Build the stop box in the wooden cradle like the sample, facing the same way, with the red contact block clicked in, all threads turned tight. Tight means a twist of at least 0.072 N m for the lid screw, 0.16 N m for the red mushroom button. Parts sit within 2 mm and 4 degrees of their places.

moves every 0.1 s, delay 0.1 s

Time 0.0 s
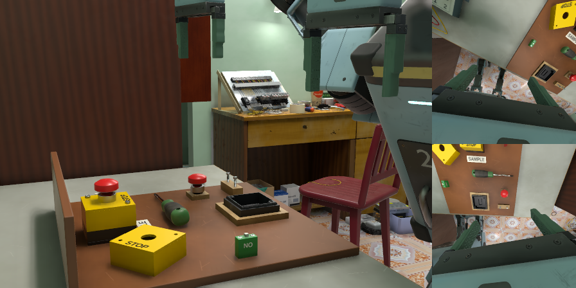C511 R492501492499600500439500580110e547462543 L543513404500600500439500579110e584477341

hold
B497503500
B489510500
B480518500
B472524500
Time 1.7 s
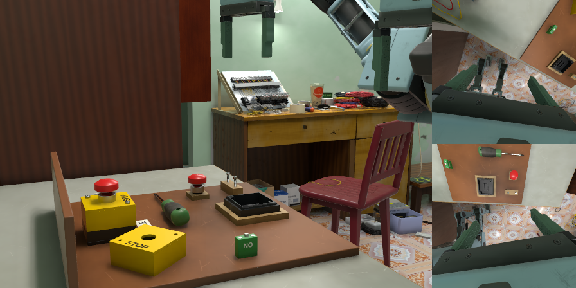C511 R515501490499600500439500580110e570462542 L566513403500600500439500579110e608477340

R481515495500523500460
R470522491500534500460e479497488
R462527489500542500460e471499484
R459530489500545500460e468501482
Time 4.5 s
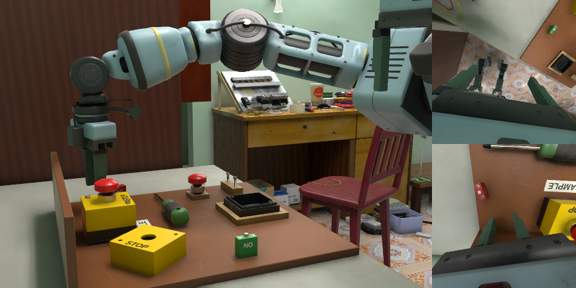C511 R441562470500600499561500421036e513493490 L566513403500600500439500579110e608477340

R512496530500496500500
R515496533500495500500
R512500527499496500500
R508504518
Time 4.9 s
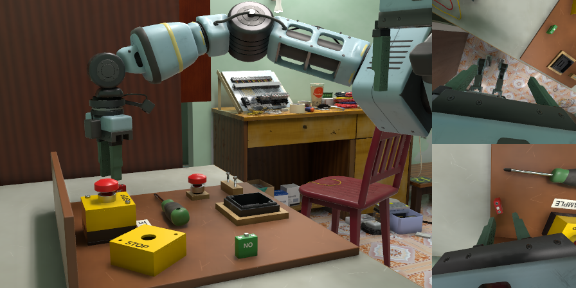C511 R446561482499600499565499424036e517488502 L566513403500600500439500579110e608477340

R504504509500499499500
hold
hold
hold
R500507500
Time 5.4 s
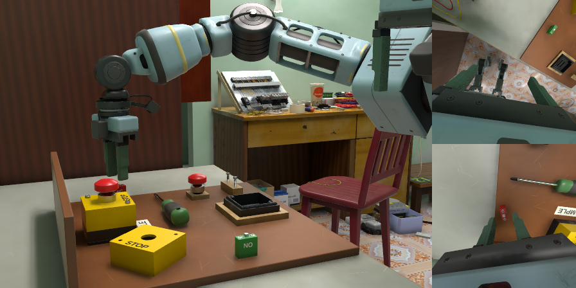C511 R447562486500600498566499425036e519488507 L566513403500600500439500579110e608477340

R500514500
R500517500
R500515500
R500510500
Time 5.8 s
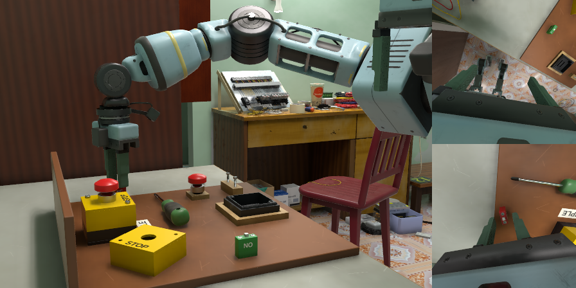C511 R447567486500600498566499425036e518490507 L566513403500600500439500579110e608477340

R500506500
R500503500
hold
hold
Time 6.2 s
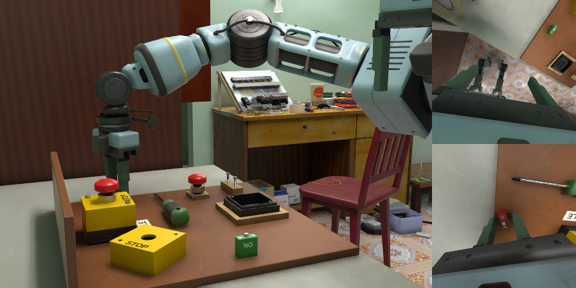C511 R447570486500600498566499425036e518491507 L566513403500600500439500579110e608477340

R500500500501500501464
hold
R500499500500500500500
hold
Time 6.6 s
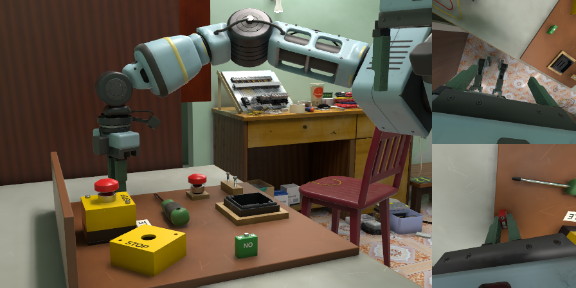C511 R447570486499600499566500425013e518491507 L566513403500600500439500579110e608477340

hold
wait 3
R501489500500499500500
R504478499500495500500
R518479494500478500500
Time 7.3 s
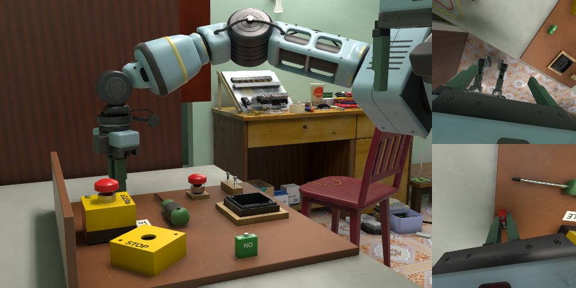C511 R447568486500600499567499425013e518490507 L566513403500600500439501579110e608477340

R533487489500461500500e517483525
R541493486500453500500
R543495486500450499500
R543496486500450499500
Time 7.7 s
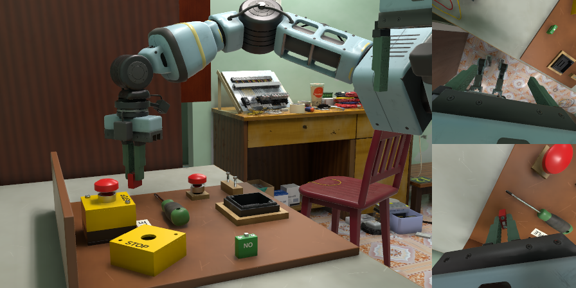C511 R459561482499600499594501466013e525484517 L566513403500600500439500579110e608477340

R542497486500451499500
R543497486500451499500
R543497486500451499500
R543498486500451500500
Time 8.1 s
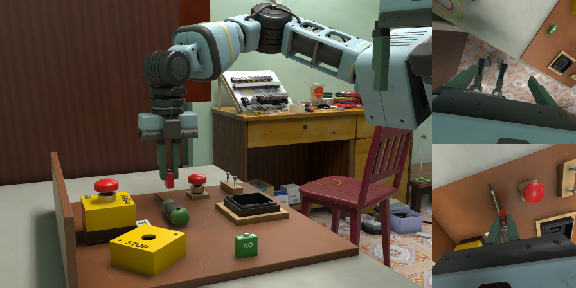C511 R478560476499600499592501539013e532485528 L566513403500600500439500579110e608477340

R542498486500451500500
R542499486500451499500
R542499486501451499500
R543500487500451500500
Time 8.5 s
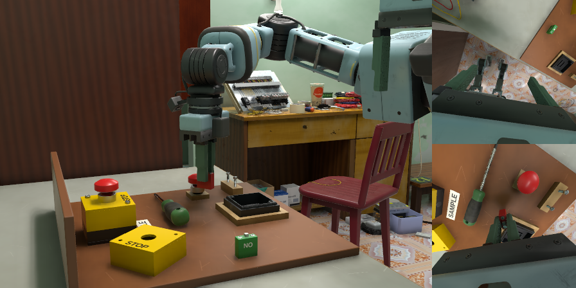C511 R496559470499600499541501591013e536490536 L566513403500600500439500579110e608477340

R541500487500453500500
R532502490500462500500
R521504493500474499500
R511503497500486499500
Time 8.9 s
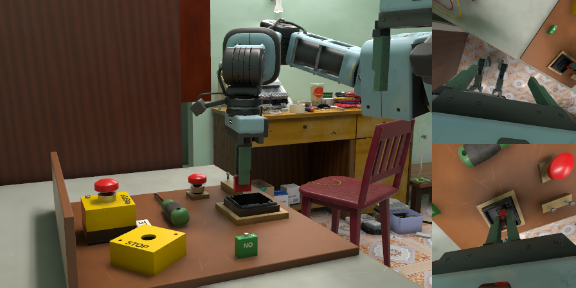C511 R513559465498600500475500597013e537493538 L566513403500600500439500579110e608477340

hold
R500500500
hold
R500501500
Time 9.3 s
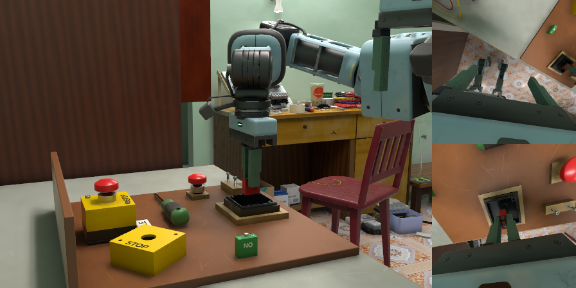C511 R516560464499600500463500593013e536493538 L566513403500600500439500579110e608477340

R500508500
R500514500
R500514500
R500511500
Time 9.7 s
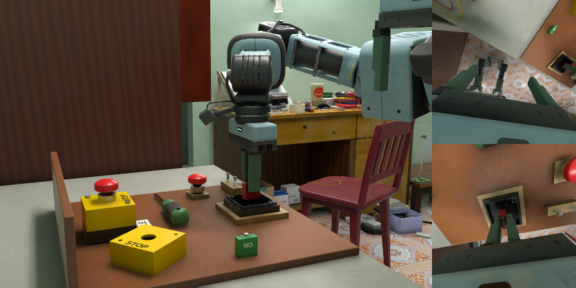C511 R516563464499600500463500593013e536494537 L566513403500600500439500579110e608477340

R500509500
R500508500
R500506500
R500504500
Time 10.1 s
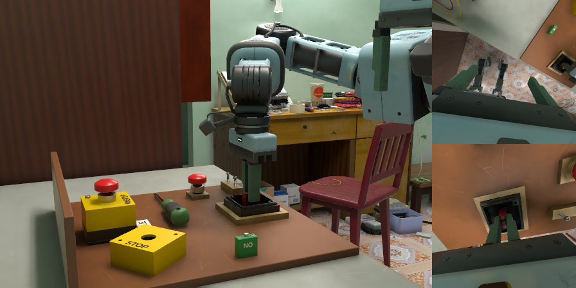C511 R516567464499600500463500593013e535495537 L566513403500600500439500579110e608477340

R500503500
hold
R500502500
hold
R500503500
R500506500
R500510500
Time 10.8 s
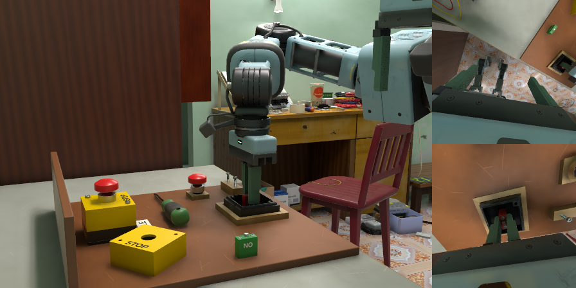C511 R516568464499600500463500593013e535495536 L566513403500600500439500579110e608477340

R500514500
R500517501
R500519501
R500520501
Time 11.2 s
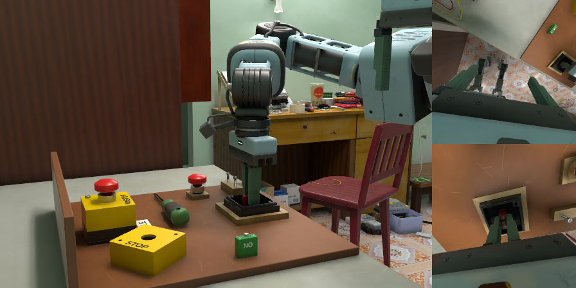C511 R516568464499600500463500593013e534494536 L567513403500600500439500580110e608477340

hold
R500519501
R500514501
R500508501
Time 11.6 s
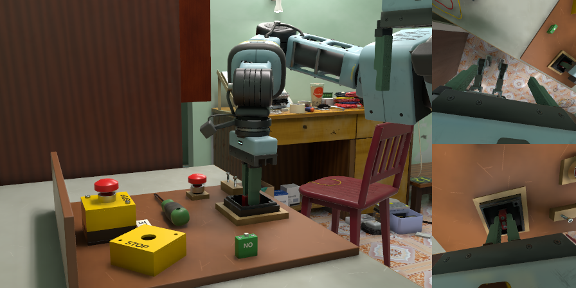C511 R516569464498600500463500593013e534494536 L567513403500600500439500579110e608477340

R500503500
R500498500
R500495500
R500494500
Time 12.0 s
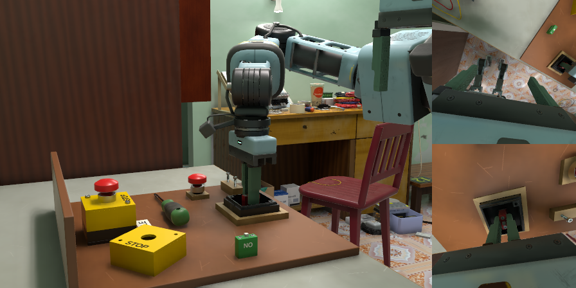C511 R516568464499600500463500593013e535495536 L566513403500600500439501579110e608477340

hold
hold
hold
R500502500
R500504500
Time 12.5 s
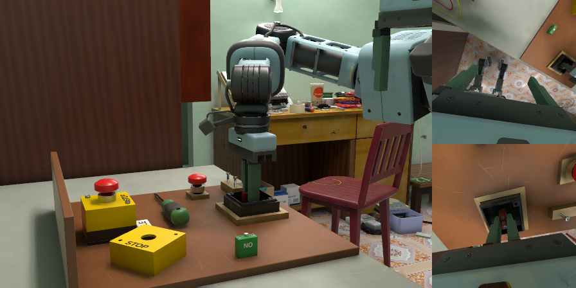C511 R516567464499600500463500593013e535494537 L566513403500600500439500579110e608477340

R500504500
R500502500500500500517
R500501500
hold
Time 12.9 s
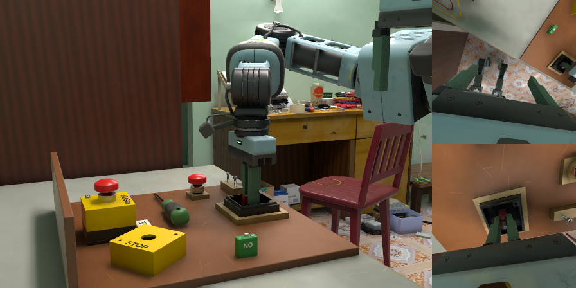C511 R516568464499600500463500593015e535494536 L566513403500600500439500579110e608477340

hold
R500498500
R500489500
R498480498500500500540
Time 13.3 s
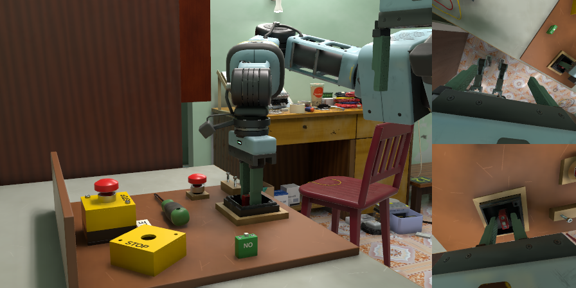C511 R516568464499600500463500593030e535494536 L566513403500600500439500579110e608477340

R489478488500496500540
R479483475500490500540
R473491466500487500540
R470496463500487500539
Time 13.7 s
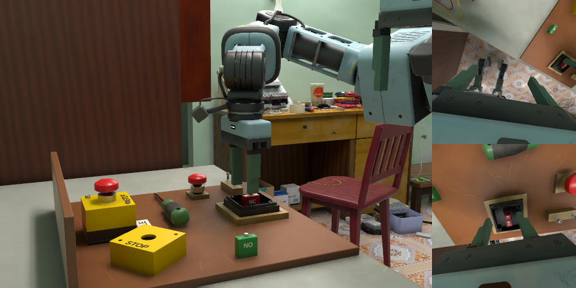C511 R511560458499600500457500590061e533486530 L566513403500600500439501580110e608477340

R469499462500486500500
R469500462500486500500
R470500463499486500500
R470500463499486500500
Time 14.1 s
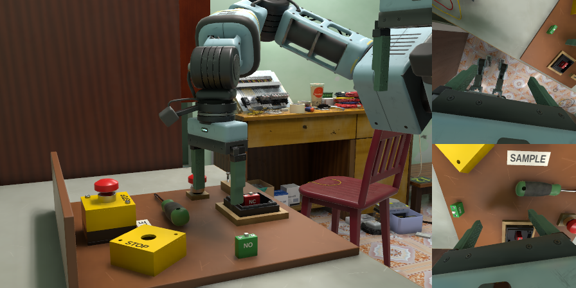C511 R498559442500600500439500579100e524478509 L566513403500600500439501579110e608477340

R469501463500486501500
R469502463500486501500
R469503463499486501500e486520462
R471504464499487500500e486529467
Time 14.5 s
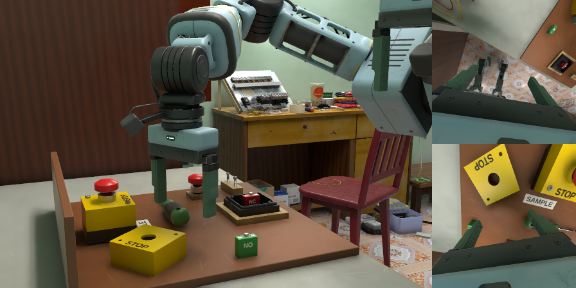C511 R485559425500600500423500564100e518479490 L566513403500600500439501579110e608477340

R477506473500490500500e489527472
R484506483500493501500e493521482
R492504492500496501500e496513492
hold
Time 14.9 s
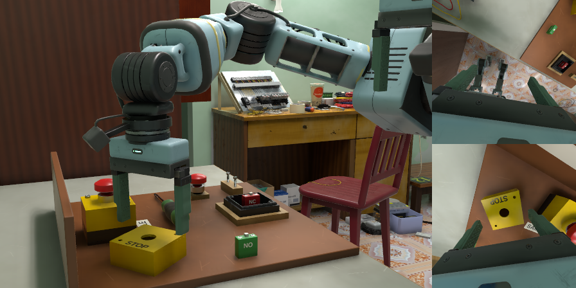C511 R475561413501600499414501551100e514490478 L566513403500600500439501579110e608477340

R499499500
hold
R500501500
R500506500
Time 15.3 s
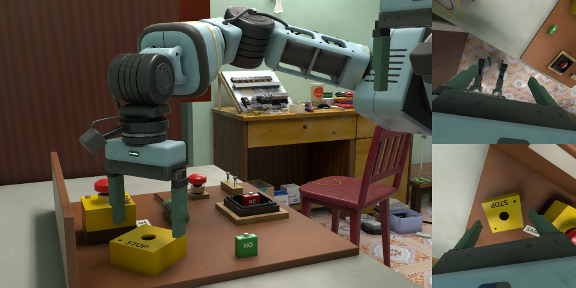C511 R475562412500600499413501550100e513492478 L566513403500600500439500579110e608477340

R499512501
R499515501
R500515500
R500510500
